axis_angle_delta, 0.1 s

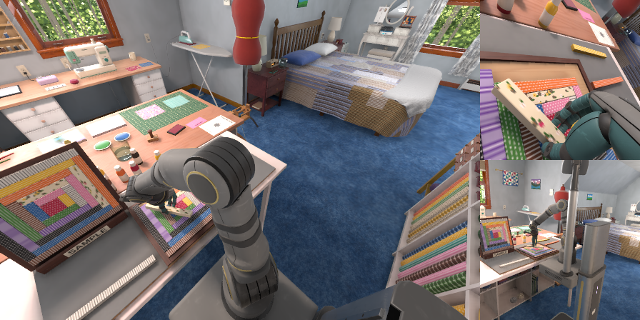R 431 20 75, -11 19 -98, 50 -84 -22, 18, tips 13 24 104, 20 54 105, 6 54 105. Base. Camera -4 99 670, 49 -52 -70, -73 -69 0

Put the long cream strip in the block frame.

position: 0.6 -6.1 -0.3; rotation: 0.17 0.09 -0.98 10.7; gripper: 0.3; thumb: 0.1 1.1 -0.3; index: -0.1 -0.6 -0.2; middle: 0.0 -0.5 -0.2
base: 0.0 0.0 0.0
